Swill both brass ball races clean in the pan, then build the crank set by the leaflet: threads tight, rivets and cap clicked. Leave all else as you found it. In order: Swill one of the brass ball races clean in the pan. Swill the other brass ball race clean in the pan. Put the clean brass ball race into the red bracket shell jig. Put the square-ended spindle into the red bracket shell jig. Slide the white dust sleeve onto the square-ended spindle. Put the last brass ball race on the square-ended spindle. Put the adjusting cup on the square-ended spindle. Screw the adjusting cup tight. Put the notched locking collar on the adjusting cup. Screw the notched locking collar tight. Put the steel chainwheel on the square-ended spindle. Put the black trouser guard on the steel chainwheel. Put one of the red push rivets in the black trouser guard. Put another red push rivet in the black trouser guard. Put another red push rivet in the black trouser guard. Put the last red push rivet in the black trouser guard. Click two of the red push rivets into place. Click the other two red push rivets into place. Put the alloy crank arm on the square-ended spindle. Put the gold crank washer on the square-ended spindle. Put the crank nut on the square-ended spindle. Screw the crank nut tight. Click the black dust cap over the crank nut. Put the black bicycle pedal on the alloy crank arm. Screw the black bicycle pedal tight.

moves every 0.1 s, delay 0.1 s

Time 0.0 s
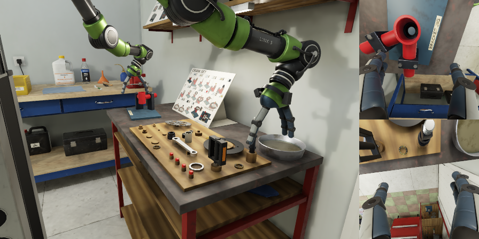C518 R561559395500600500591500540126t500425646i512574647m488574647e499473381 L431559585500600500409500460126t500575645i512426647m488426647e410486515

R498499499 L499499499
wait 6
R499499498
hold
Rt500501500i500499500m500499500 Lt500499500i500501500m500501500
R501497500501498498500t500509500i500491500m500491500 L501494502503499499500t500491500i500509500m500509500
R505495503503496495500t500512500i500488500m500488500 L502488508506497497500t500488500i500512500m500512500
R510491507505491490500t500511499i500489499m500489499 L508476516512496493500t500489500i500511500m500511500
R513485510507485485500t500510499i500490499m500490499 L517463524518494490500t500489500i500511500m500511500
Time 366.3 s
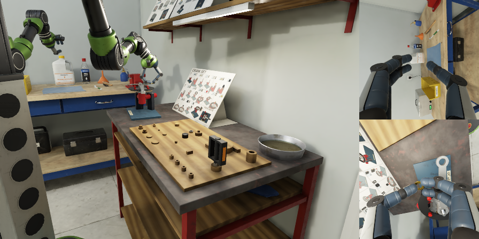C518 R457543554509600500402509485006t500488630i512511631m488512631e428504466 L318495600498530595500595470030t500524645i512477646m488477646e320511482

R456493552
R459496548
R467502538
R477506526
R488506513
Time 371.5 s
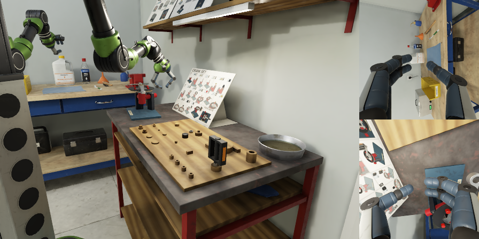C518 R481551542506600503404506472020t500481630i512518631m488518631e435509452 L318495600498530595500595470030t500524645i512477646m488477646e320511482

R541524447500495499500
R538525446500495499500
R535526445500495500500
R533527444499495500500
R530528444499495500500
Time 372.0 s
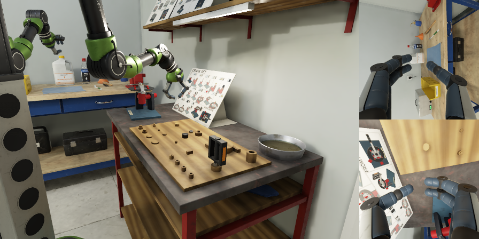C518 R496561521505600503406506465020t500481630i512518631m488518631e433512437 L318495600498530595500595470030t500524645i512477646m488477646e320511482

R528530443499495500500
R525531442500495500500
R522533442500495500500
R519534443500495499500
R516535446499496499500
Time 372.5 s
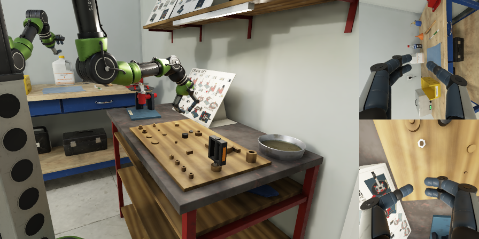C518 R507574498504600503409505458020t500481630i512518631m488518631e428514426 L318495600498530595500595470030t500524645i512477646m488477646e320511482

R512532457500497499500
R508527470
R504518483500499500500
hold
hold
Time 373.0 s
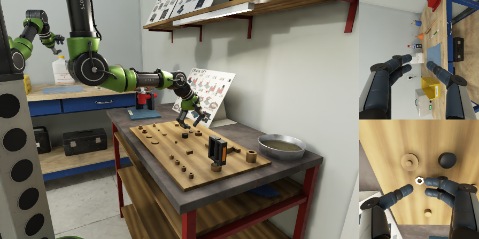C518 R511585484504600503411505455020t500481630i512518631m488518631e425514423 L318495600498530595500595470030t500524645i512477646m488477646e320511482

hold
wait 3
R499500500
hold
hold
R499499499
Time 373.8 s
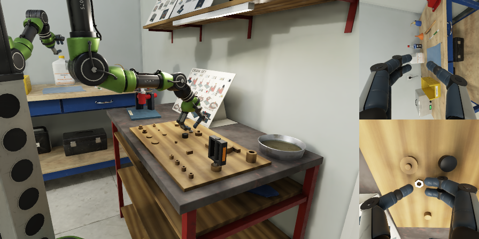C518 R511586484505600502411505455020t500481630i512518631m488518631e425514423 L318495600498530595500595470030t500524645i512477646m488477646e320511482

hold
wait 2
R500502501500496499500
R501505502500494499500
R501508502500494499500
R500509501500496500500
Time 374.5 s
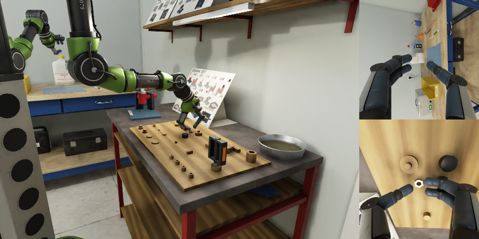C518 R511587484505600502413506452020t500481630i512518631m488518631e425514424 L318495600498530595500595470030t500524645i512477646m488477646e320511482

hold
R499504499
hold
Rt500505500i500496500m500496500
Ri500495500m500495500
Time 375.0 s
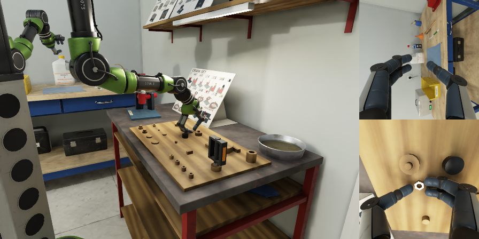C518 R511589484505600502414505449019t500481630i512518631m488517631e425514424 L318495600498530595500595470030t500524645i512477646m488477646e320511482

Rt500505500i500495500m500495500
Rt500505500i500495500m500495500
Rt500505500i500495500m500495500
Rt500505500i500495500m500495500
Rt500500499i500495500m500500499
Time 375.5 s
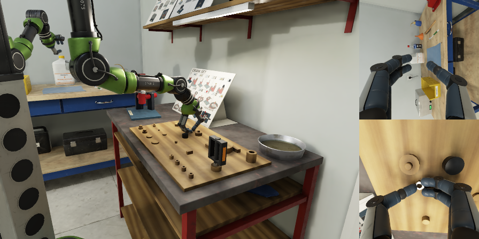C518 R511589484505600502414506449005t500489630i512511631m488511631e425514424 L318495600498530595500595470030t500524645i512477646m488477646e320511482

Ri500494499m500501499
Rt500502499i500498499m500498499
Rt500505498i500498498m500496499
Rt500506498
Rt500506497i500497497m500495498
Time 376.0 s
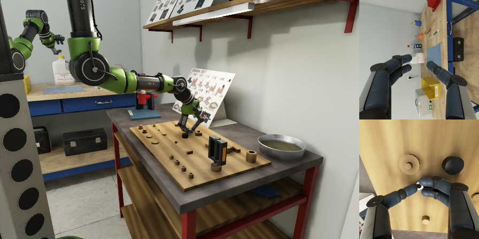C518 R511589484505600502414506449004t500489629i512509632m488511631e425514424 L318495600498530595500595470030t500524645i512477646m488477646e320511482

hold
Ri500496497m500494497
Ri500497498m500495498
Ri500496497m500494497
Rt500506497
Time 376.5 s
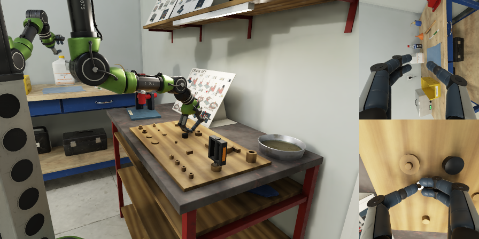C518 R511589484505600502414506449004t500489629i512509631m488511631e425514424 L318495600498530595500595470030t500524645i512477646m488477646e320511482

R500497499
R499493500
R498485506
R495476517500499500500t500505497i500497499m500495498
R490468531500497500500
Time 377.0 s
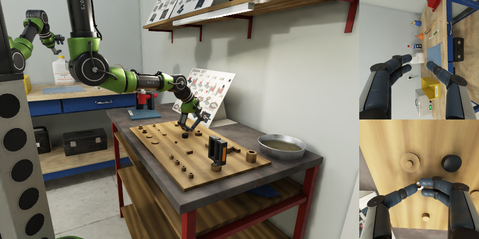C518 R510585486505600502414505449004t500489630i512509631m488511631e425514424 L318495600498530595500595470030t500524645i512477646m488477646e320511482

R486464544500495500500i500498499
R481463552500492500500
R478464556500490500500
R474466556500489500500
R472467556501488500500
